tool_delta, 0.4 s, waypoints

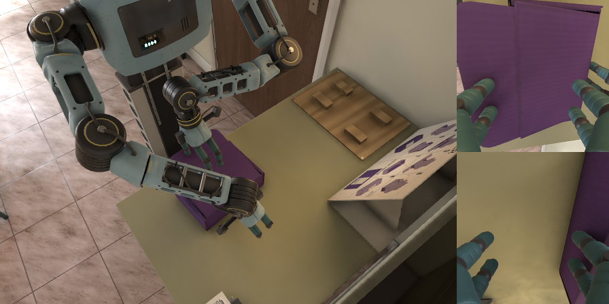R 17 885 376, 10 97 20, -66 -9 74, 88, tips 19 -52 131, 19 52 131, -19 52 131, -19 -52 131. L -107 806 521, 14 98 -16, 64 -21 -74, 88, tips 19 52 131, 19 -52 131, -19 -52 131, -19 52 131. Base. Camera 938, -4 83 55, 100 5 0

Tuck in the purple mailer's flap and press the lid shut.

R500506500500500500499t500500500i500500500m500500500r500500500 L501487523496500500499t500500500i500499500m500501500r500500500 B500500500
